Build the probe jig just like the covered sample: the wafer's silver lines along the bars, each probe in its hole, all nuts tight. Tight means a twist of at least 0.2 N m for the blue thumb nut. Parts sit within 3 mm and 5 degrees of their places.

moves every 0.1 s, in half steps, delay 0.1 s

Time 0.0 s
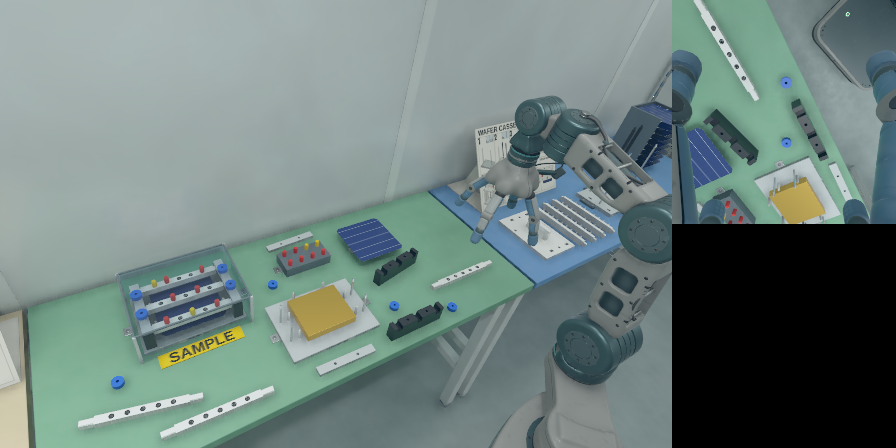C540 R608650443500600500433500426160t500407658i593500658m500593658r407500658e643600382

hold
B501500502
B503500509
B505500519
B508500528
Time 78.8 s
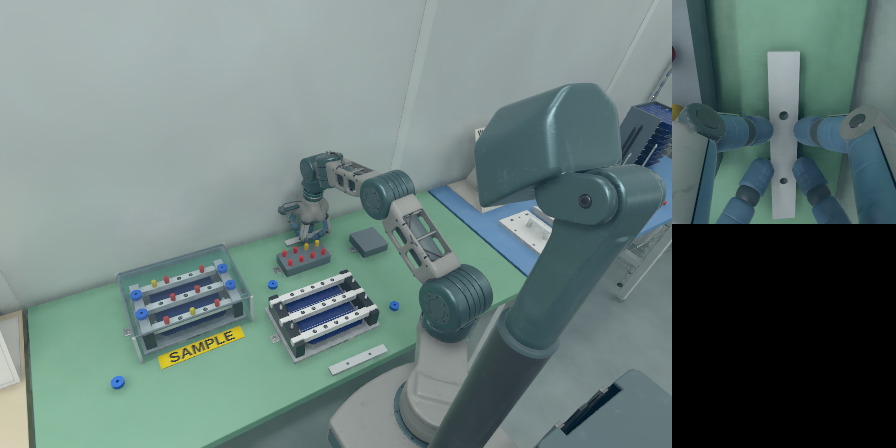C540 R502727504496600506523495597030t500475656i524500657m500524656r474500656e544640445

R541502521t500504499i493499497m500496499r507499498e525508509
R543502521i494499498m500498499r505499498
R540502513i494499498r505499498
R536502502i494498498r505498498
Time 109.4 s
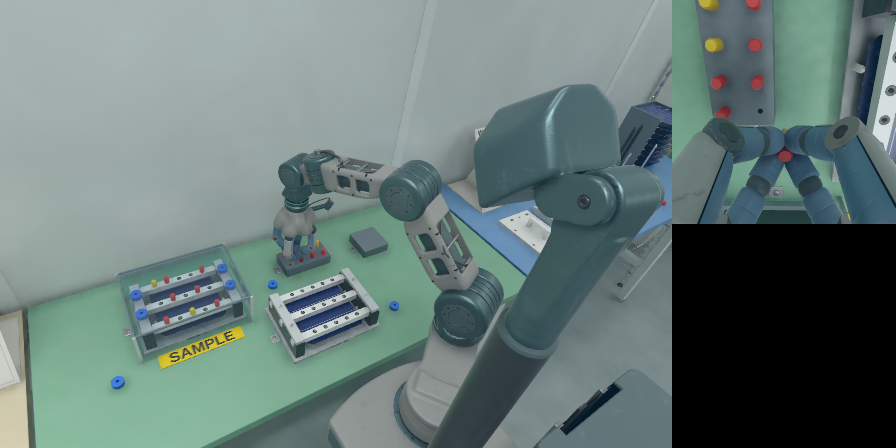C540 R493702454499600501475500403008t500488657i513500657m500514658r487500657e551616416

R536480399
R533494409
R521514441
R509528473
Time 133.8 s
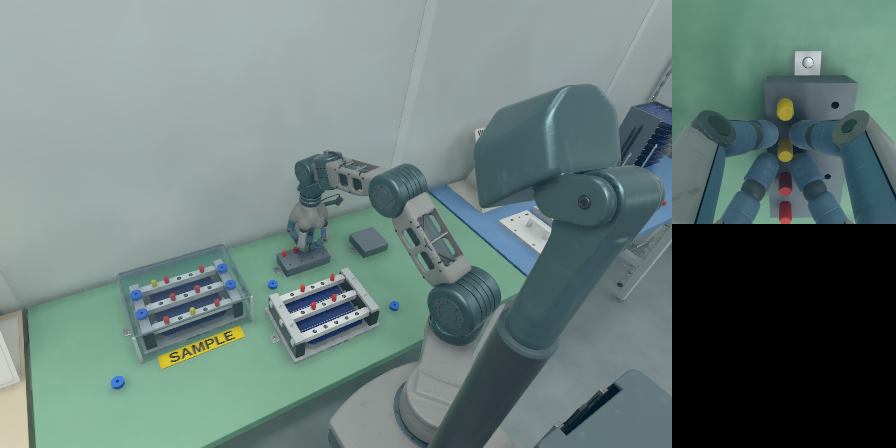C540 R500719484500600500475500403020t500480658i519500658m500520657r480500658e546630434

hold
Rt500506500i494500500m500495500r506500500
Rt500506500i494500500m500495500r506500500
Rt500502500i494500500m500497500r504500500
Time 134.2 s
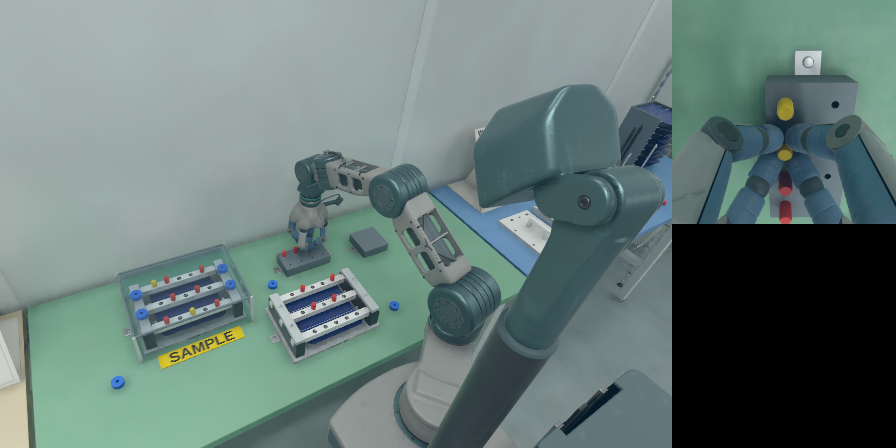C540 R500719484500600500475500403010t500486658i515500658m500515658r485500658e546630434

Rt500503498i496500498m500496498r505500497
Rt500506496i492500494m500491495r509500494
hold
R498488500i492500495m500492496
R500468500r508500496
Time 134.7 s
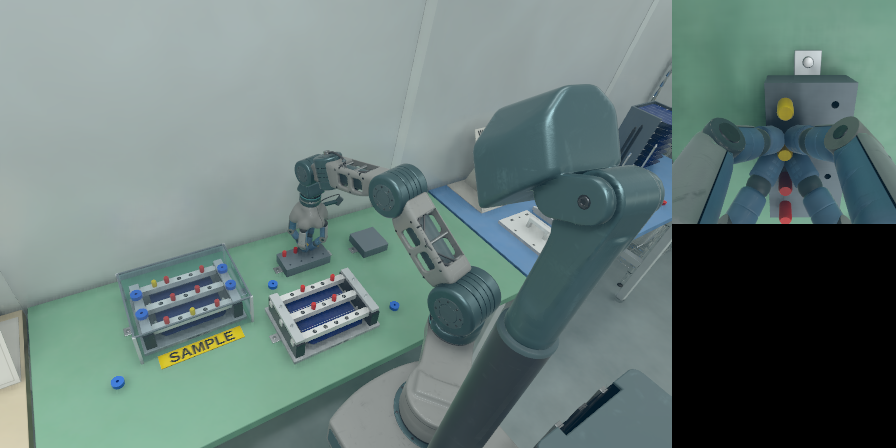C540 R500719484500600500475500403007t500488658i514500657m500514658r487500658e546629434

R500450498
R499440494
R497440472
R492448438
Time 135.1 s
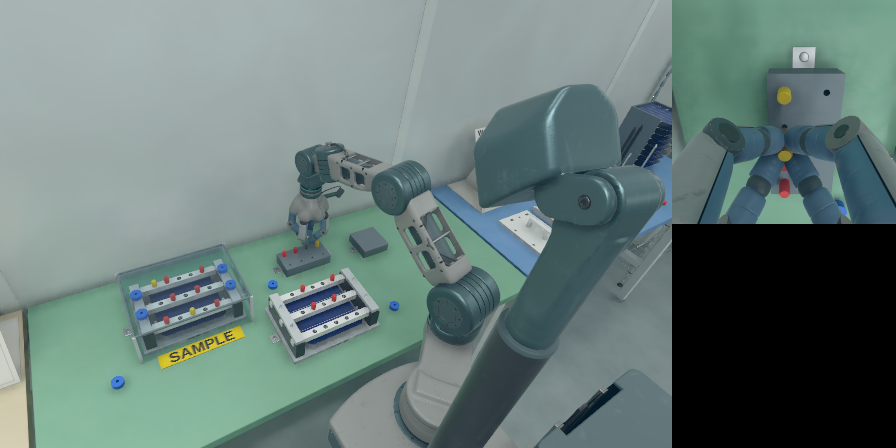C540 R499708483500600500475500403007t500488658i513500657m500514658r487500658e548624431

R490458403
R487470383e522462437
R486478373e528468432
R486482371e524466435
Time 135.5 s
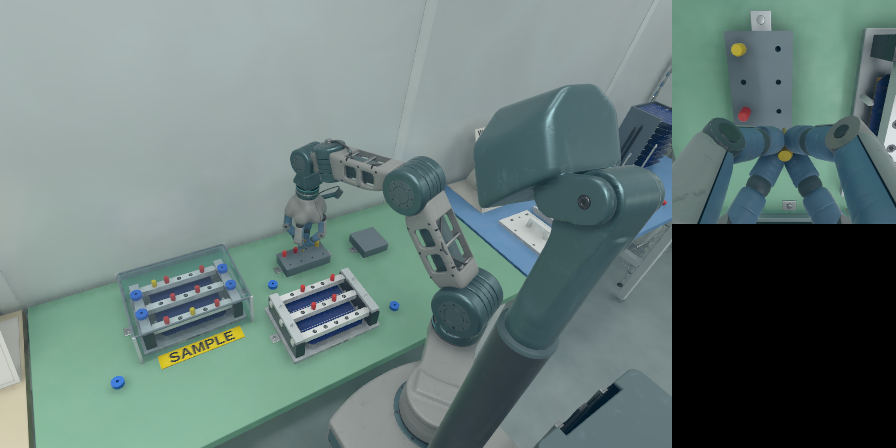C540 R497701462500600500475500403007t500488658i513500657m500514658r487500658e553616417

R484486373e519472441
R485494377e514476450
R490510403
R493530444
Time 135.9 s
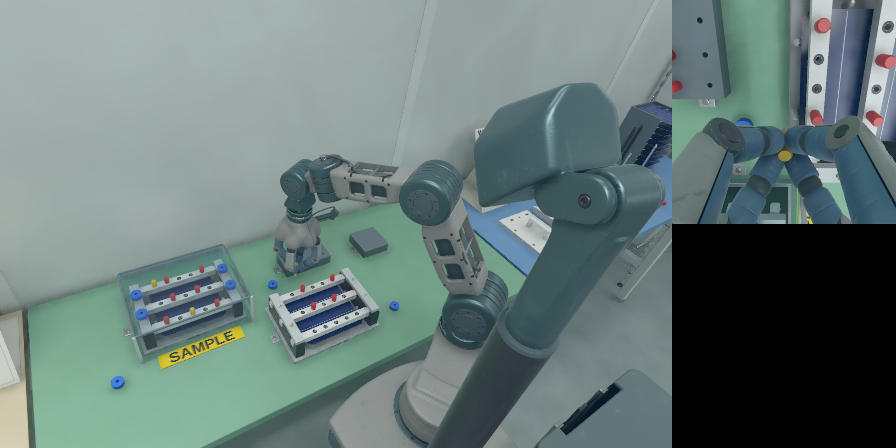C540 R494698436499600501475500403007t500488658i513500657m500514658r487500658e556610406

R497534478
hold
R500504498
hold
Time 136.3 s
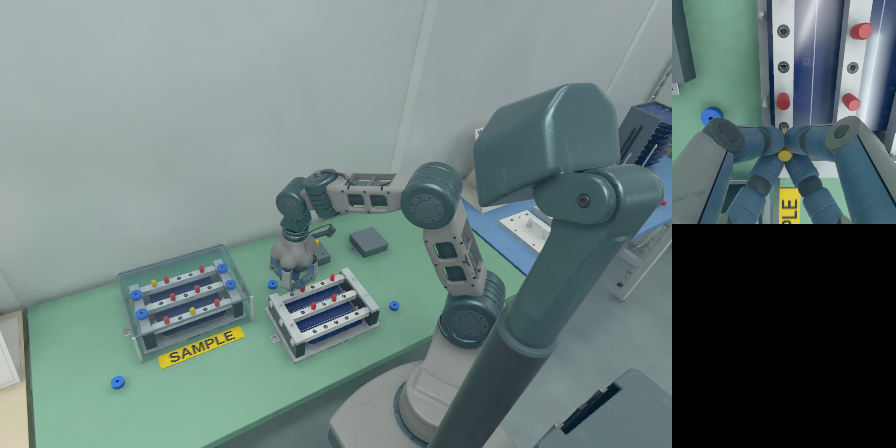C540 R493703431500600500475500403007t500488658i513500657m500514658r487500658e555611406

hold
R500506502498500500500
R500514504498500502500
R500524504
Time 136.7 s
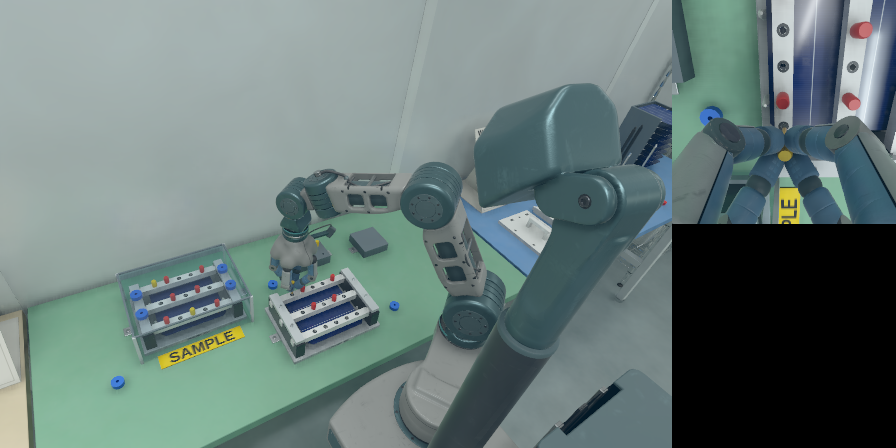C540 R493704431500600499475499403007t500488658i513500657m500514658r487500658e555611406

R500530502
R500530500
R500526500
hold
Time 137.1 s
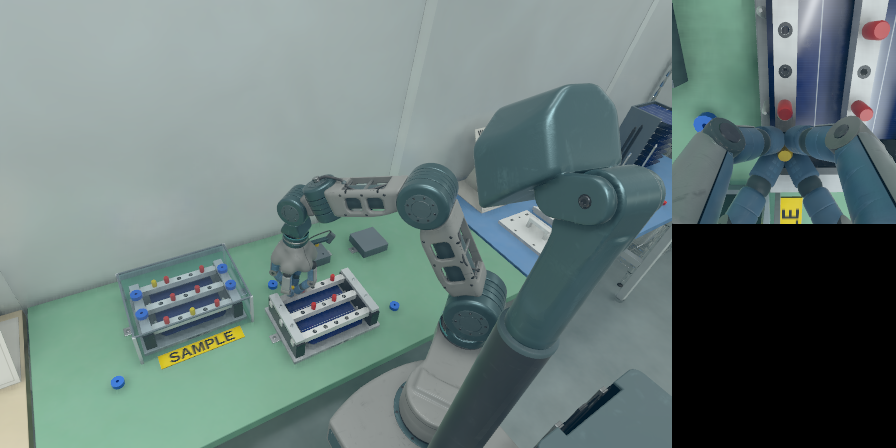C540 R493709432499600499475499403007t500488658i513500657m500514658r487500658e553613407

R500504500
hold
hold
Rt500502499i496500499m500496498r504500499
Rt500499500i499500500m500499500r499500500
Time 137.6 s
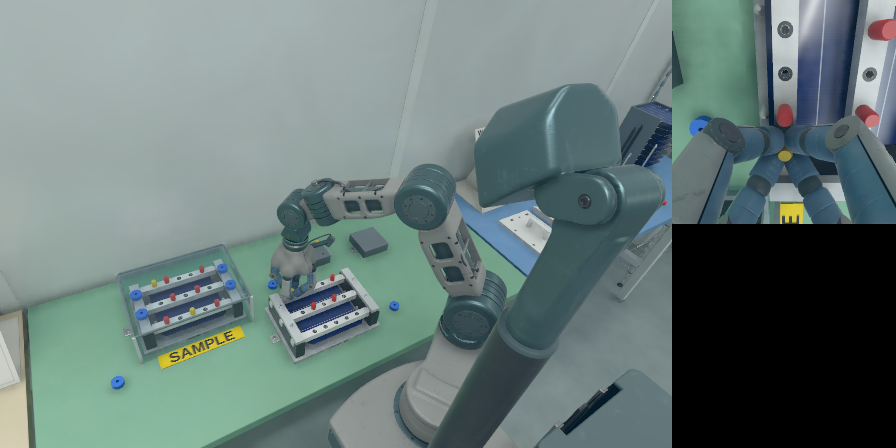C540 R493711432499600499475499403008t500487658i514500657m500514658r486500658e553613407

Rt500498500i502500500m500502500r498500500
Rt500496500i504500500m500504500r496500500
Rt500494499i506500499m500506499r495500499
R500498502t500495500
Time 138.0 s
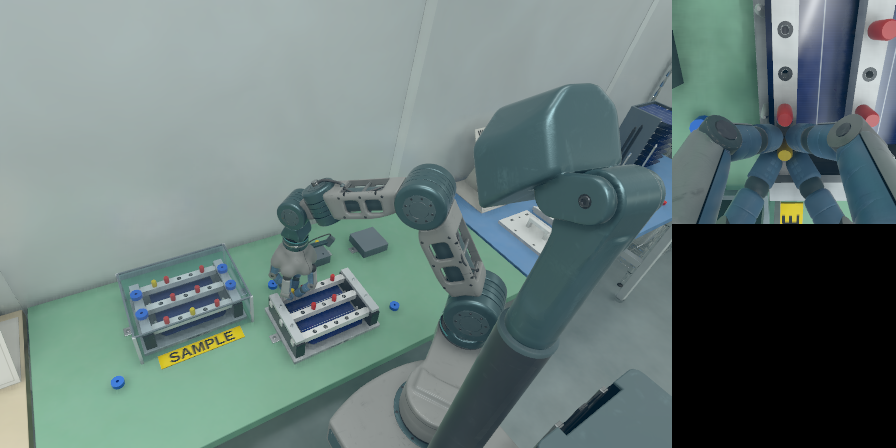C540 R493711432499600499475499403014t500484658i516500658m500517658r484500658e553613407

R500478500i502500500m500502500
R500456502r499500500
R499442510
R495442527
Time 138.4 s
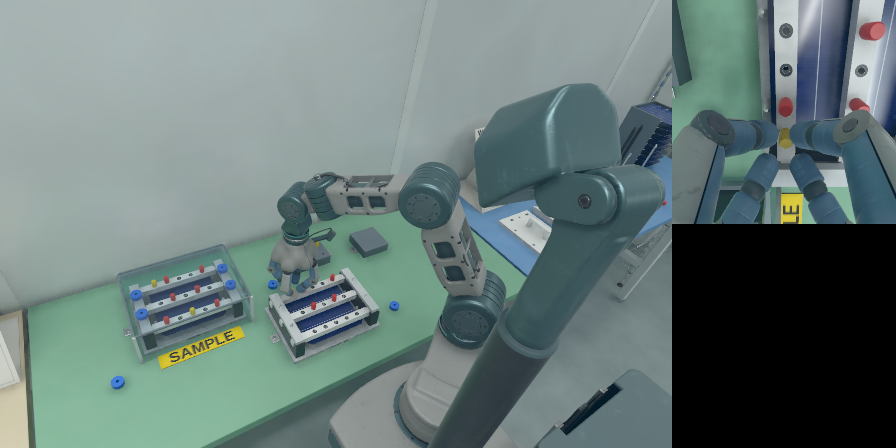C540 R493705432499600499475499403021t500480658i520500657m500520658r480500657e554612407

R486466562
R476498600
R472520618500498498500e451546562
R473528622502498498500
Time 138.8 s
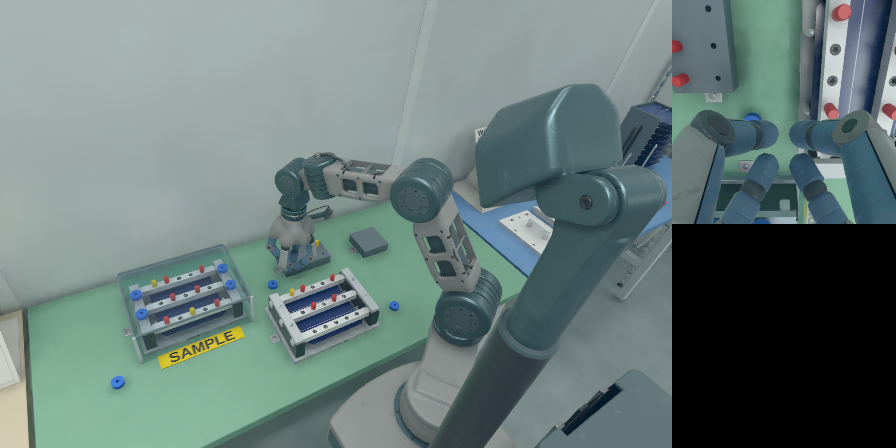C540 R490700448499600499475498403021t500480658i519500658m500520658r480500657e552613412

R476532618
R475538610
R482552579
R489564544
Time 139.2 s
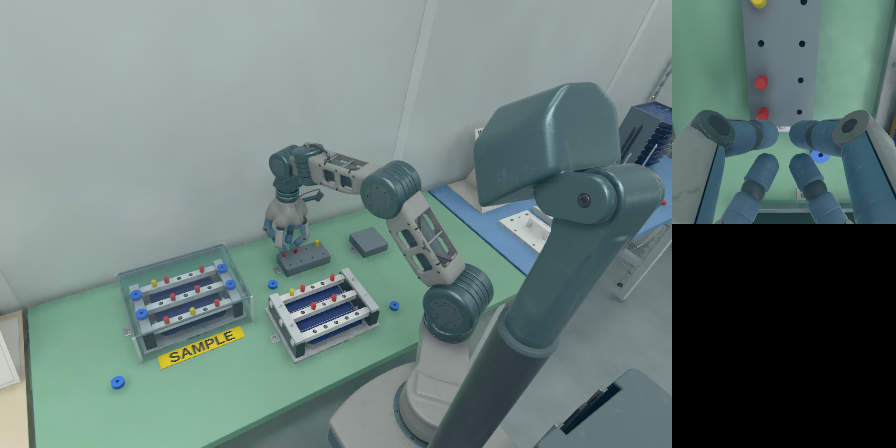C540 R485709472500600498476498403021t500480658i519500658m500520658r480500657e539626429

R496562517
R499550506
R500528500
R500510498502500500500
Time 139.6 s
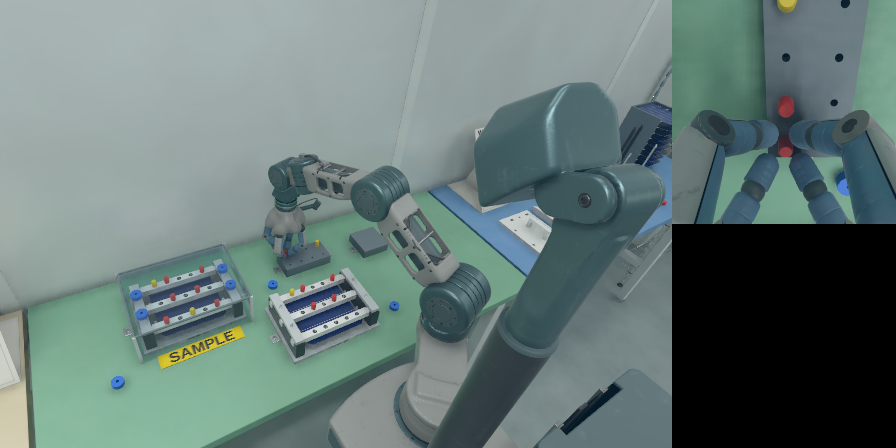C540 R484719475500600499475499403021t500480658i519500658m500520658r480500657e536630431

hold
R500500500
hold
Rt500505500i495500500m500495500r505500500
hold
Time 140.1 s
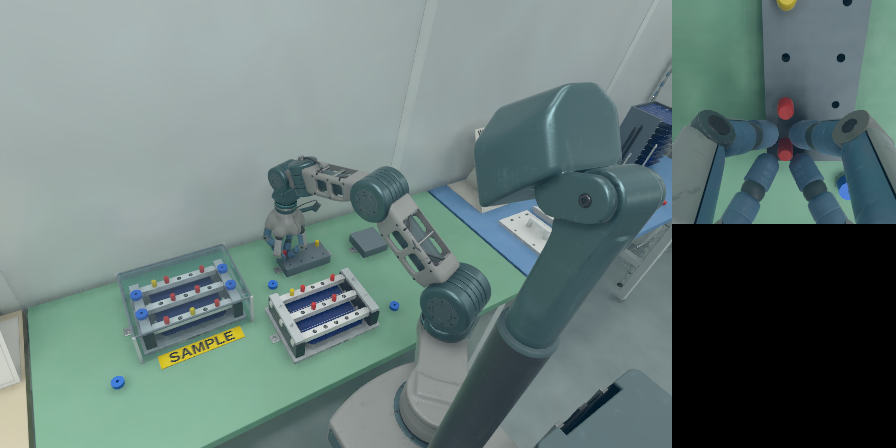C540 R484719475500600500476500403020t500480658i519500658m500520658r480500657e536631431

Rt500506500i495500500m500495500r505500500
Rt500506500i495500500m500495500r505500500
Rt500506500i495500500m500495500r505500500
Rt500502499i498500499m500497499r502500499
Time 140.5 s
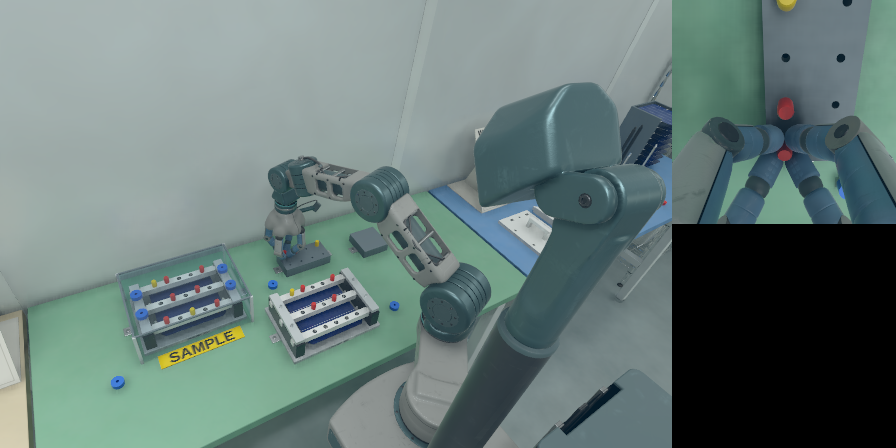C540 R484719475500600500475500403009t500487659i514500658m500515659r486500658e536631431

Rt500504497i493500496m500492496r506500496
Rt500505496i492500495m500491494r508500495
R500490500m500492495
R500470500
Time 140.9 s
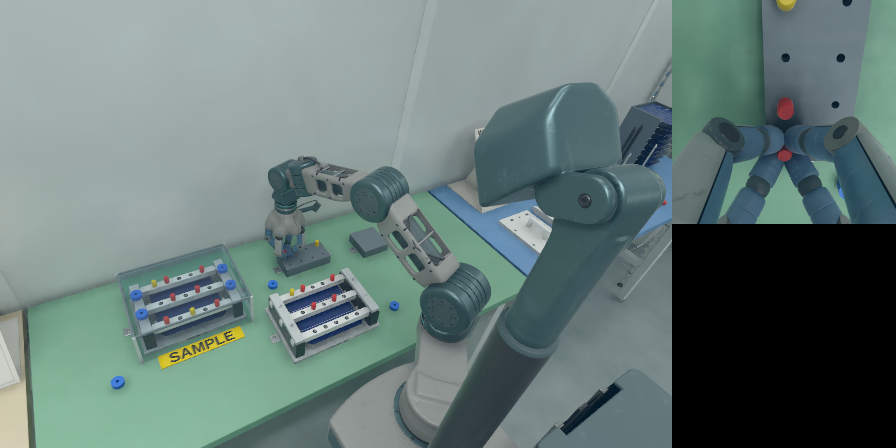C540 R484719475500600500475500403008t500487658i513500657m500514658r486500657e536631431

R500452500
R500446500
R500444500e509488493
R498444500
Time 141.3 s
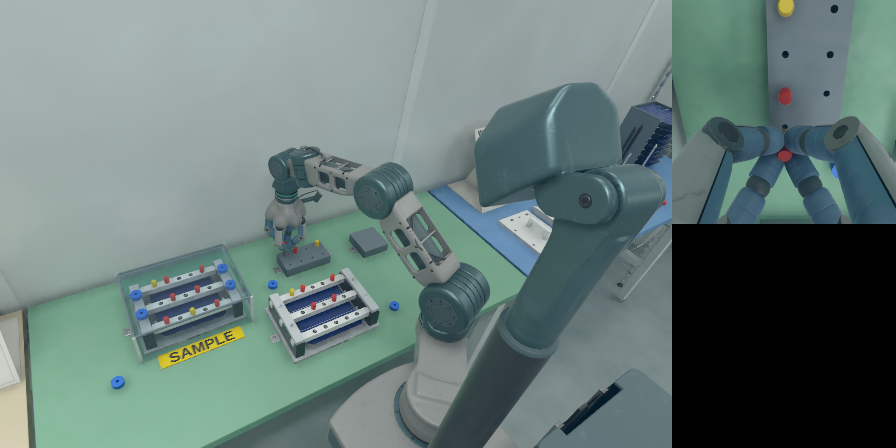C540 R484709475500600500475500403008t500487657i513500657m500514657r486500657e537627430

R500442500
R500442500
R504444485
R514446464
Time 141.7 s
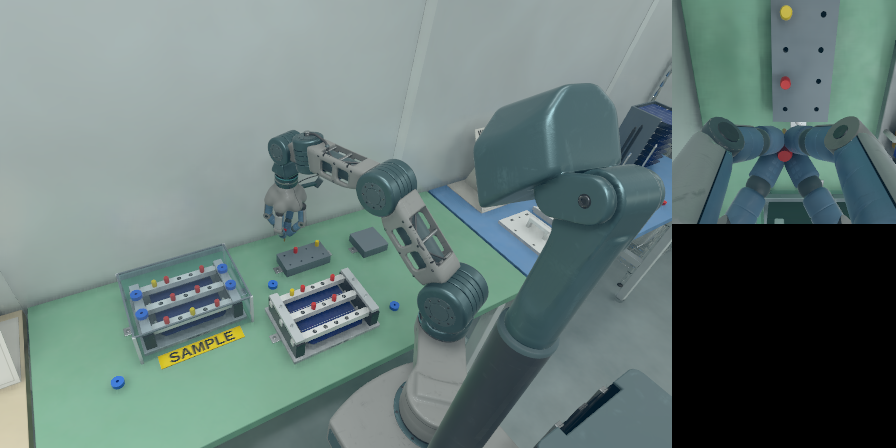C540 R484696474500600500475500403008t500487657i513500657m500514657r487500657e539623427

R526458432
R536478403
R542494386
R544500380
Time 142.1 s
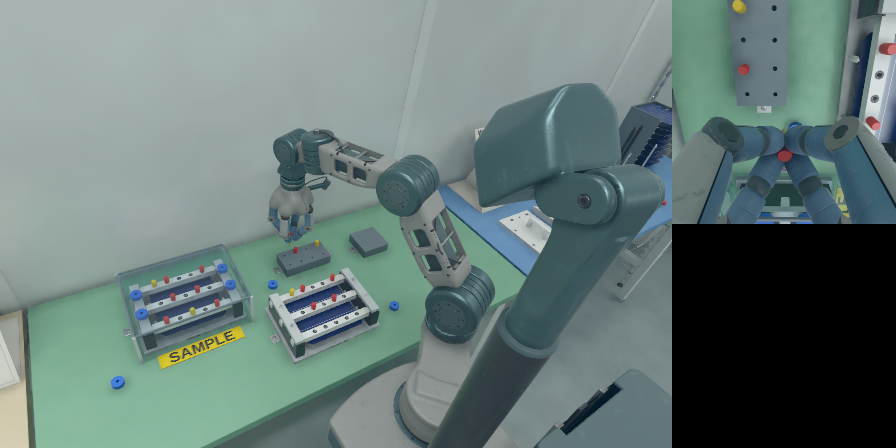C540 R491690456500600501475501403008t500487657i513500657m500514657r487500657e550613416

R544502380
R544502380
R545502379
R545502379e562482446
